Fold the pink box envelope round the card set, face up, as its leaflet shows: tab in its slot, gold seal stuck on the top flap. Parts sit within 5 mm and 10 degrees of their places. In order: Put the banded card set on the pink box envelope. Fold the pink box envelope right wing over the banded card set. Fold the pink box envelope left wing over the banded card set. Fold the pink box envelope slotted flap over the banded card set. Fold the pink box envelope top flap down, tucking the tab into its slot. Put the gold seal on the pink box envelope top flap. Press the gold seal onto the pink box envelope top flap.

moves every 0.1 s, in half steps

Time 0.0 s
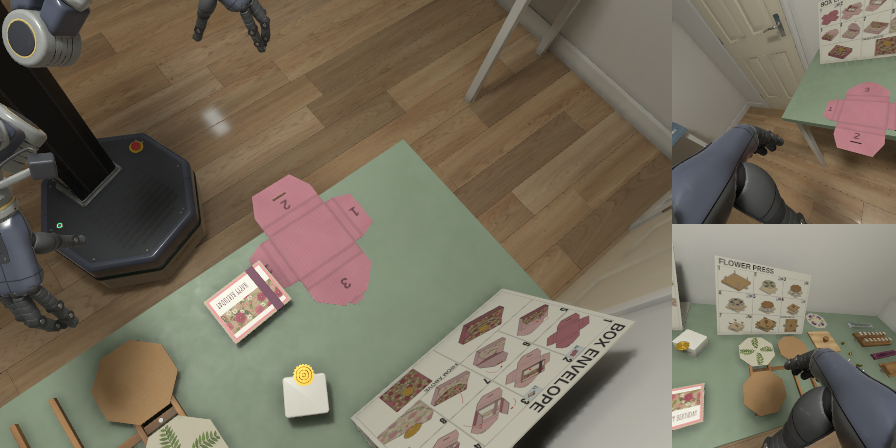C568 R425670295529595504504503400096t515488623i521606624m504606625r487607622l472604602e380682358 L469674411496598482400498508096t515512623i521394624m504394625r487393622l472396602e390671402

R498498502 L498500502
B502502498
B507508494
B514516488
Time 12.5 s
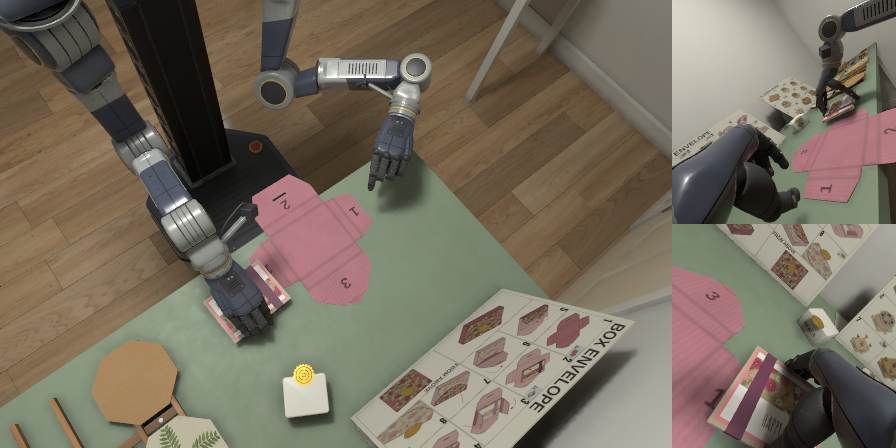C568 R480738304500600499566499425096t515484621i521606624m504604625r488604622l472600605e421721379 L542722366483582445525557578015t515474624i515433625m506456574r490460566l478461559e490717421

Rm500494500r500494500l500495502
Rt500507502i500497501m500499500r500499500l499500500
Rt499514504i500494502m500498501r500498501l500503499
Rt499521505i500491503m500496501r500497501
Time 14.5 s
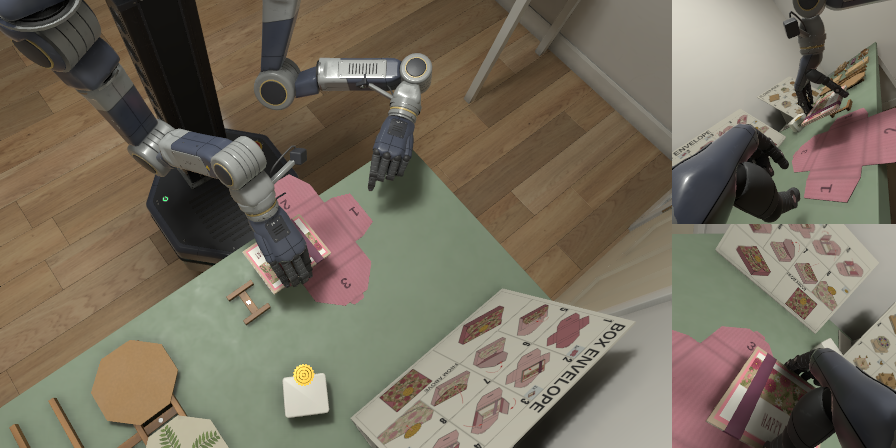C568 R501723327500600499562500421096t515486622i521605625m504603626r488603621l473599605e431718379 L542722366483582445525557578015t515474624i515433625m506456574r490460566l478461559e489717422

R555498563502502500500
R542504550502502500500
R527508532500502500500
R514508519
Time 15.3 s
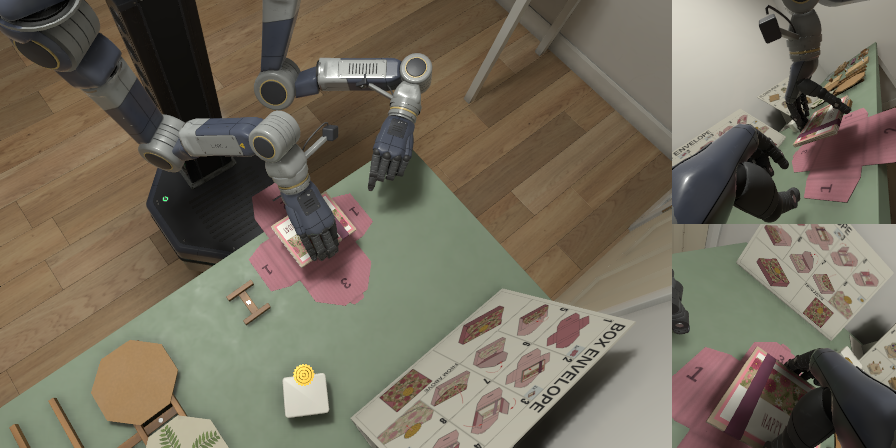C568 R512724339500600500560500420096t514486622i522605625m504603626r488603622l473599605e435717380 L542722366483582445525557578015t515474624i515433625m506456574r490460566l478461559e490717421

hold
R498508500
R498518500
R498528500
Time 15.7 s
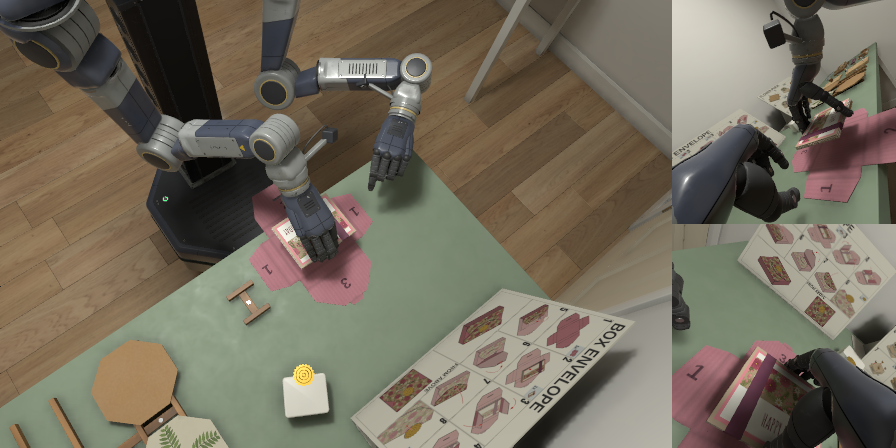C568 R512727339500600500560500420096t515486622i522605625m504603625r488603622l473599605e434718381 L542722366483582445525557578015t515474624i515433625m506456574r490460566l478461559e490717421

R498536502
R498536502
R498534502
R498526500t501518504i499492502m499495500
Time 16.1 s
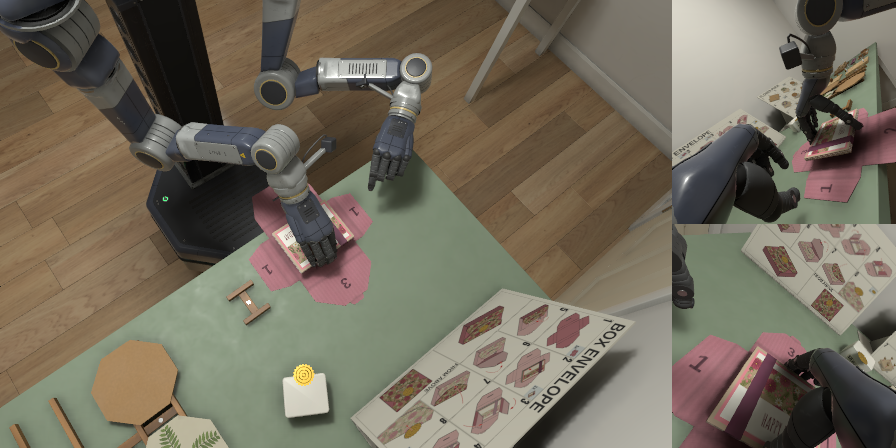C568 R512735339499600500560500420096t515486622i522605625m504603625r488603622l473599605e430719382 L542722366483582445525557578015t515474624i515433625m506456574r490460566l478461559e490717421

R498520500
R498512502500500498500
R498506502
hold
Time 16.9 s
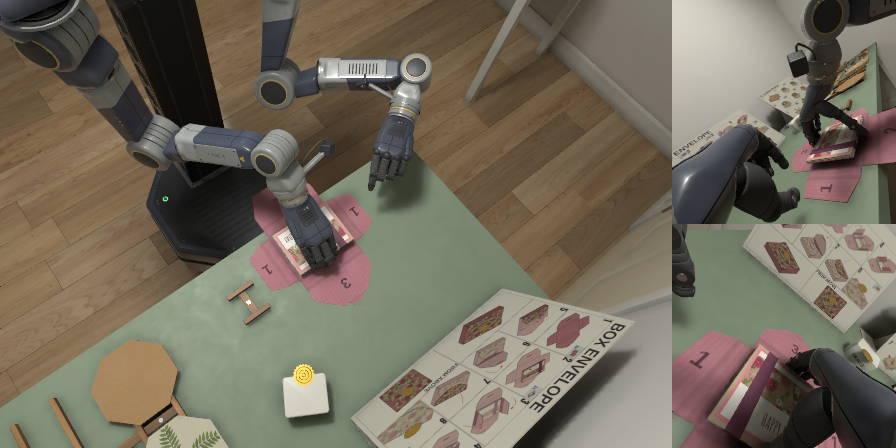C568 R512738339500600500560500420096t516484622i521605624m503604625r487604622l472599605e428720382 L542722366483582445525557578015t515474624i515433625m506456574r490460566l478461559e490717421

Rt500498499i500504498m500503500r500503500l500503499
Rt500496498i500507496m500506498r500506498l500507496
Rt500491495i500511494m500510495r500509495l500511492
Rt499495496i500507496r500509495
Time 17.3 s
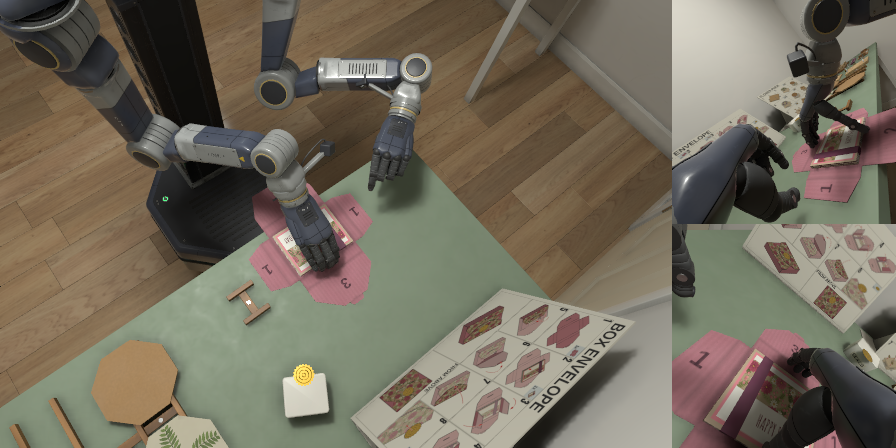C568 R512738339500600500560500420096t516477618i521615619m503613622r487612618l473608600e428720382 L542722366483582445525557578015t515474624i515433625m506456574r490460566l478461559e490717421

Rt499498498i500502499l499506496
Rt499502500l499505496
Rl499503497
R498500502m501500500
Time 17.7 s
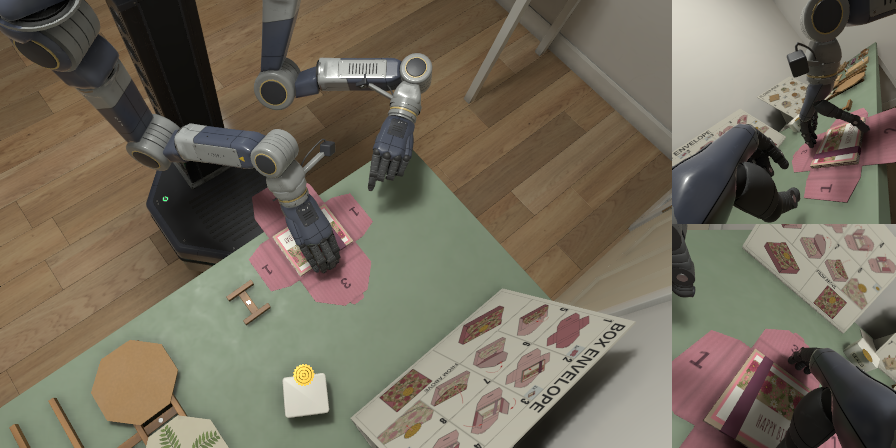C568 R512738339500600500560500420096t515478618i521615619m503615620r487616616l473610598e428720382 L542722366483582445525557578015t515474624i515433625m506456574r490460566l478461559e490717421

R498496502l499503498
R498482502t501500500
R500466500
R500454500
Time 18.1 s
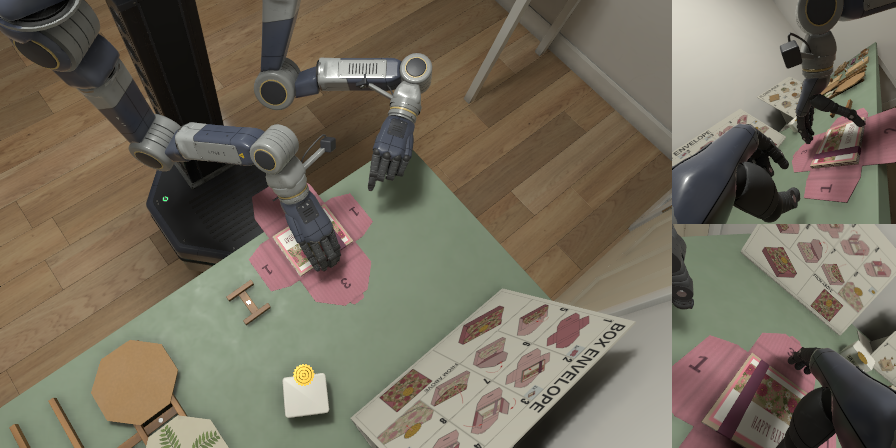C568 R512734339500600500560500420096t516479618i521615619m504615620r487616616l472613596e430719382 L542722366483582445525557578015t515474624i515433625m506456574r490460566l478461559e490717421

R498450502
R498468502t499500500
hold
R498498500
hold
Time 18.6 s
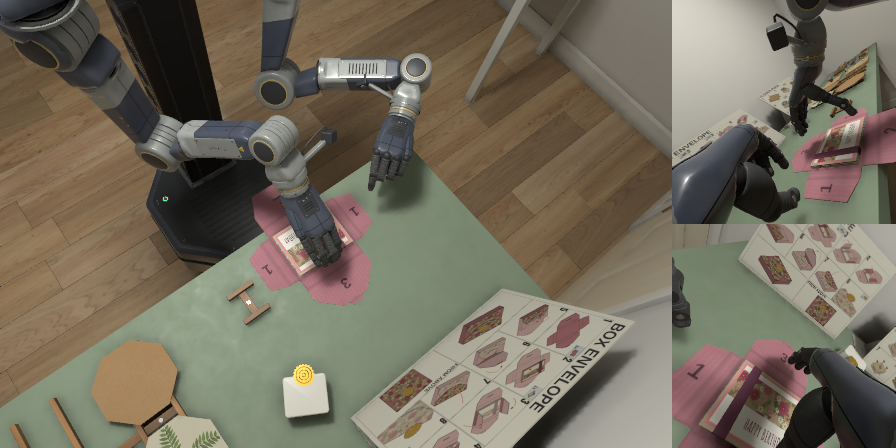C568 R512728339500600500560500420096t515479618i521615619m504615620r487616616l472613596e433718381 L542722366483582445525557578015t515474624i515433625m506456574r490460566l478461559e490717421

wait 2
Rm500499500
Rt500502502i498497502m499484502r500491502l500499501
Rt500505504i496494504m500449490r500464502l501479510
Rt500509505i495492504m501438469r501435479l505444505
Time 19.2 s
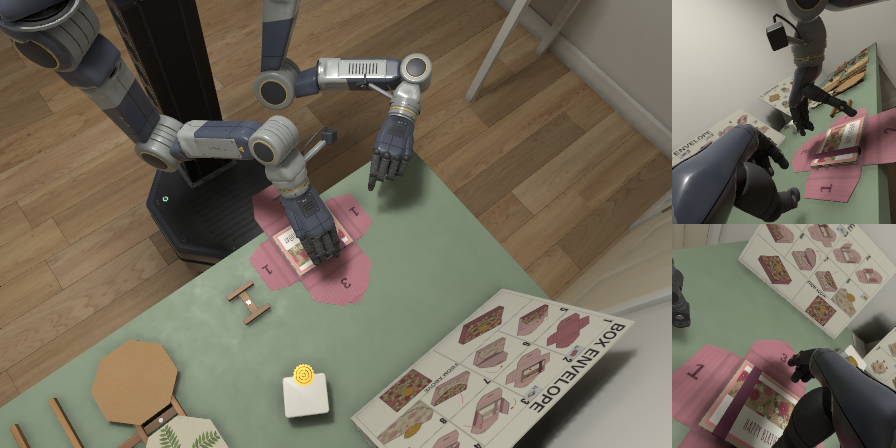C568 R512728339500600500560500420096t514480620i519613621m504591621r487601619l472607600e433718381 L542722366483582445525557578015t515474624i515433625m506456574r490460566l478461559e490717421

Ri497493503m502454456r503439456l507431475
Rm502480467r504467452l506454453
Rm501494485l503485463
Rm500498495l500499487
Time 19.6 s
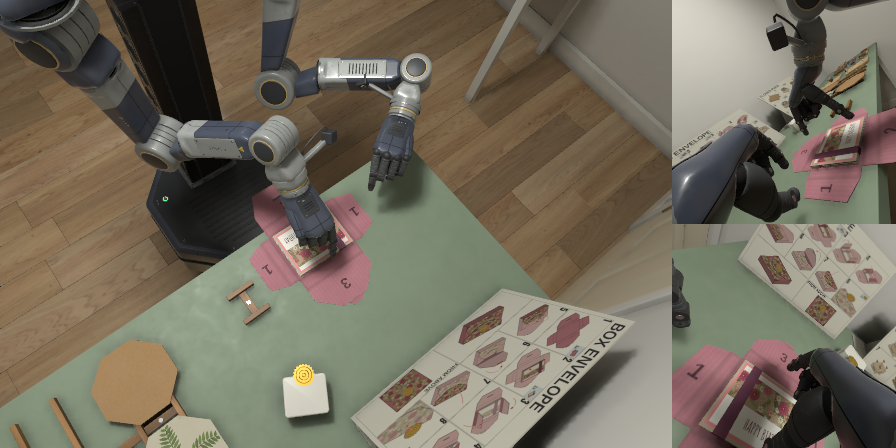C568 R512728339500600500560500420072t515488623i516606624m506544576r490540568l479539562e433718381 L542722366483582445525557578015t515474624i515433625m506456574r490460566l478461559e490717421

Rl501500498
Rm500500499r500500499l501500498
Rl500501497
Rl500500499
Rt500504501i499490502l500500499
R498498502t500511502i499482502 L497500494504498500500
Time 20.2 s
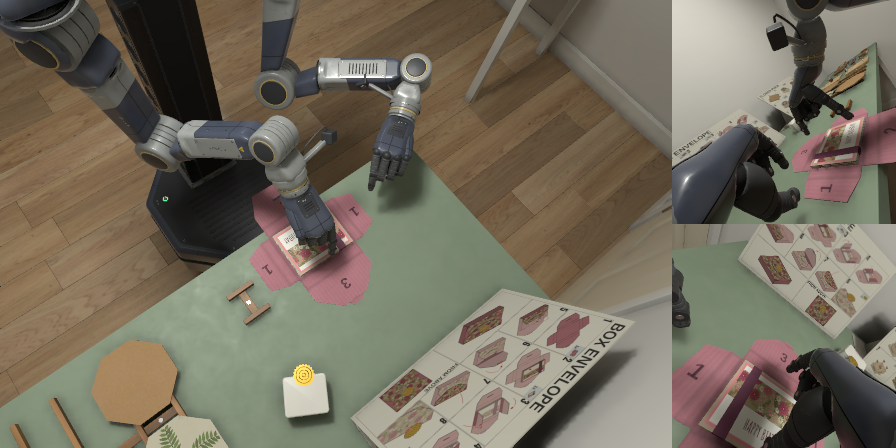C568 R512728339500600500560500420066t514491624i515599625m506544575r490540566l479539560e433718381 L542722366483582446525557578015t515474624i515433625m506456574r490460566l478461559e490717421

R498496502498496498500t501511501i500484501 L497500484506496499500
R498494500496494498500t500512500i500489500 L498500476510494499500
R498492498496494498500t500510500i500489500 L497502470514494499500
R500492498498492496500t500511500i500488500 L495502463514492499500
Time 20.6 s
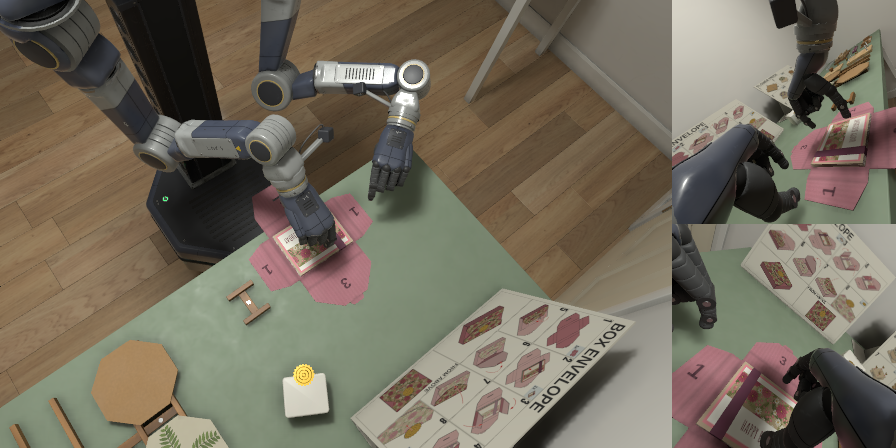C568 R513726338502600498564497423042t515506625i515581626m506544575r490540566l479539560e432718381 L542723360485587452522550584015t515474624i515433625m506456574r490460566l478461559e489716420

R502494496498490496500t500511500i500489500 L497502460514490497500
R502496496496490496500t500510500i500489500 L497504460516490497500
R502500496496492496500t500510500i500494500 L497504460516490499500
R502502496496492496500t500509500i500495500 L497504460516490499500
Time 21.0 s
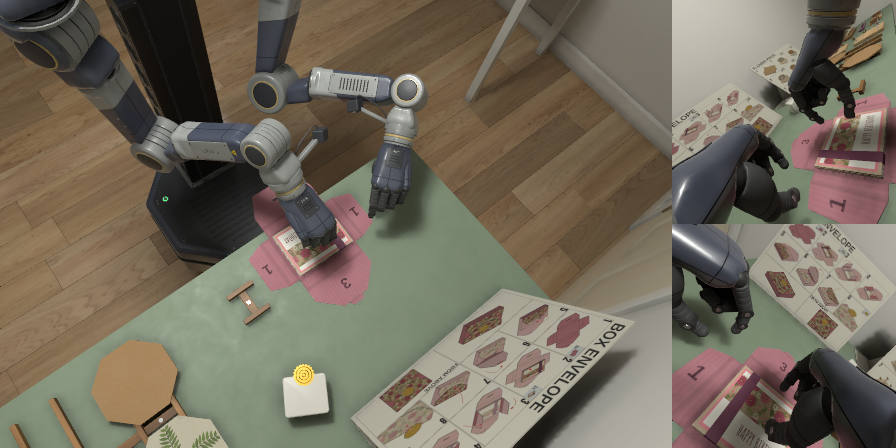C568 R513726337505600496568494427025t515517625i515570626m506544574r490540566l479539560e431719380 L542724352489592461516540590015t515474624i515433625m506456574r490460566l478461559e488714416

R502502494496490496500t500499500 L497502460516490497500
R502504496496490496500t501503499i501492498m500500499r500501499 L497504462516490497500
R500506496496492496500t500504500i500499500m500500499 L497504462516492497500
R500506498496492496500m500500501 L497504460516492497500
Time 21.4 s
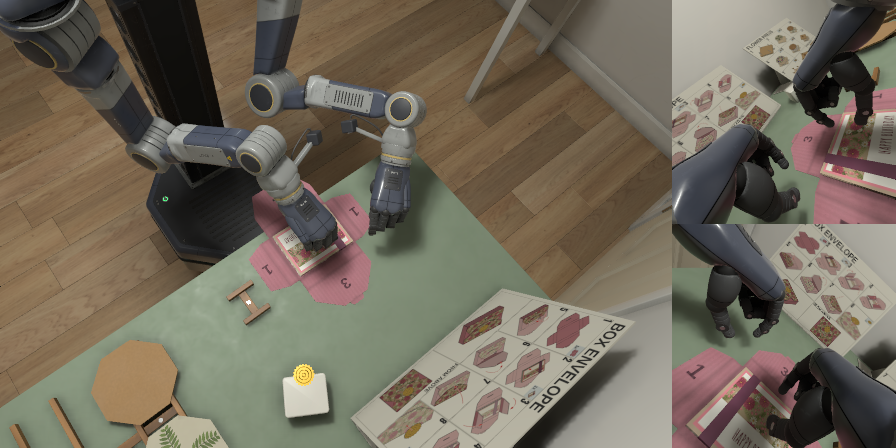C568 R514727336509599494574489433017t515523624i516566625m506544574r490541566l479539559e428719381 L542726342493596475510526596015t515474624i515433625m506456574r490460566l478461559e487711411

R502504498496492496500t500501500i499502500m500500501 L497506460516490499500e497480470
R502506498496492496500t500502500i499501500 L495506459514490499500e495480469
R500508498496490496500t500502500 L497504460514490497500
R498506498496490496500i500501500 L497506462516490497500
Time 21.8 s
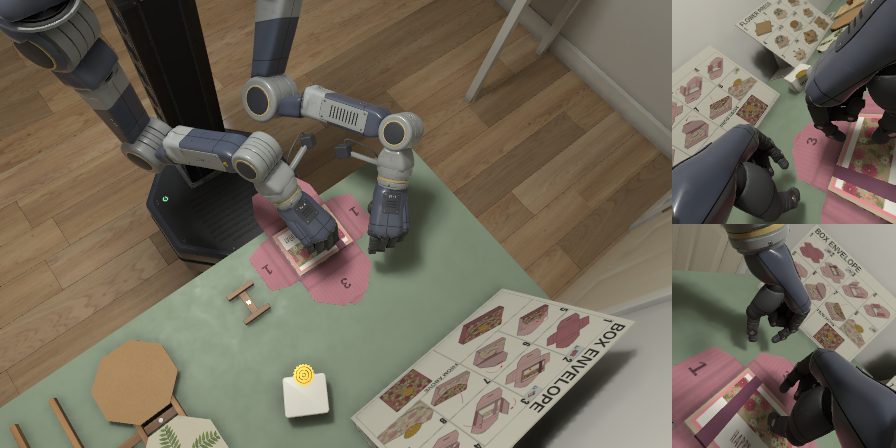C568 R515729335512599492578485439015t515525625i515567626m506543575r490541566l479539559e426720381 L541728333495599486502514599015t515474624i515433625m506456574r490460566l478461559e487707405

R500506498496492496500 L499506462516490499500
R500508500496492496500 L499508462516490499500
R500508500496490496500 L497508462516490497500
R500506500498490496500 L497508462516492497500
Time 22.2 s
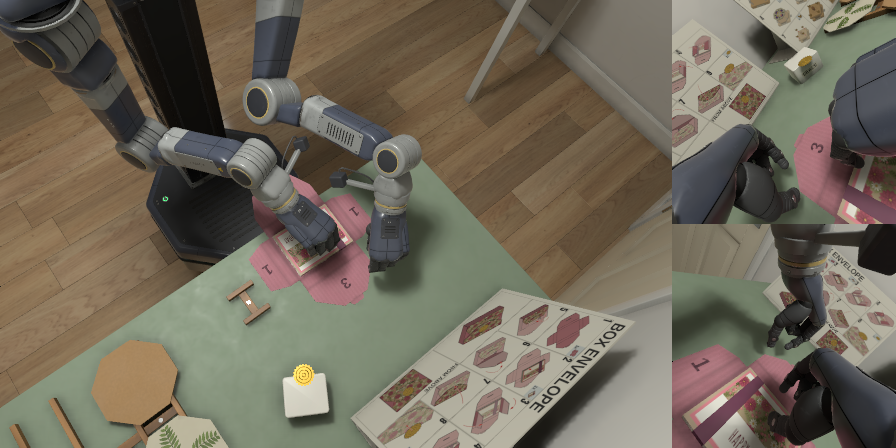C568 R516730335515598490581482444015t515526625i515567625m506544575r490541566l479539559e423721382 L541730326496600497496502600015t515474624i515433625m506456574r490460566l478461559e488702399

R498508500496492496500 L497510462514492497500
R498508502496492496500 L499512462514490497500
R500506502496492496500 L499514464516490499500
R500506502496492496500 L499514470514492499500
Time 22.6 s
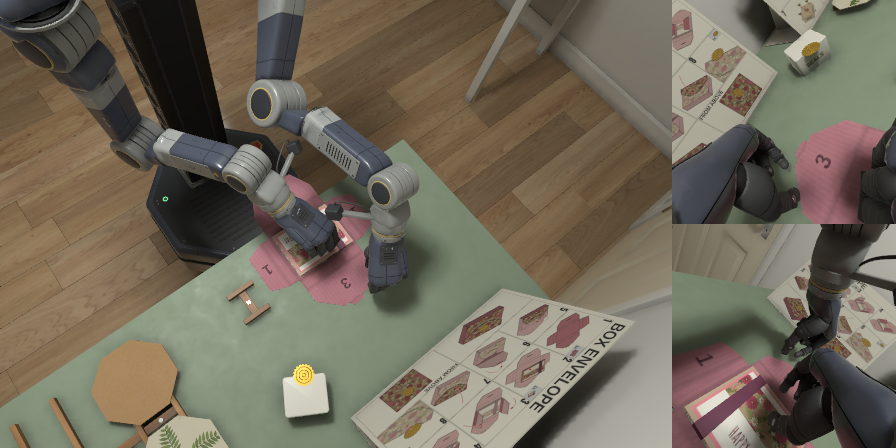C568 R516732334519597489584478451015t515526625i515567625m506544575r490541566l479539559e420722383 L541733317497599511488488599015t515474624i515433625m506456574r490460566l478461559e491696393

R498506502498492498500 L498514476510494499500
R498504502498494498500 L497512484508494499500
R500504502 L499512492506496499500
R500510502 L498512500
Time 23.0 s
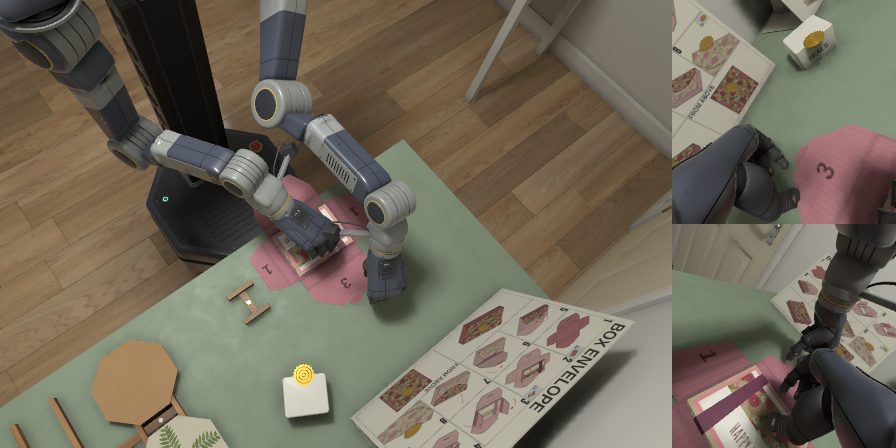C568 R516734334521597488585476454015t515526625i515567625m506544575r490541566l479539559e418722383 L541736314497598517485482597015t515474624i515433625m506456574r490460566l478461559e493692390

R498514502500498500500 L498512502
R498514502 L498510502
R500512500 L500506504
R500512502 L500504504
